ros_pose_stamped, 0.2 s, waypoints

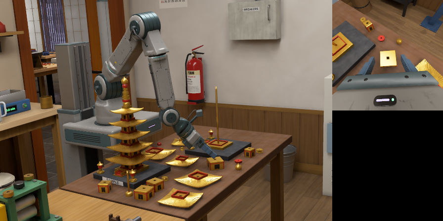R 526 34 68, 50 48 -72, 69 -72 0, 75. Base. Camera 1373 -1443 631, -56 80 -22, 82 57 -6
pose: {position: {x: 0.5262, y: 0.0344, z: 0.0680}, orientation: {x: -0.860, y: -0.345, z: -0.348, w: 0.139}}
gripper: {position: 0.0752}
base: {forward: 0.0000, left: 0.0000, turn_left: 0.000}

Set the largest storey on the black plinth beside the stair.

pose: {position: {x: 0.5326, y: 0.0407, z: 0.0624}, orientation: {x: -0.860, y: -0.345, z: -0.348, w: 0.139}}
base: {forward: 0.0001, left: 0.0000, turn_left: 0.000}
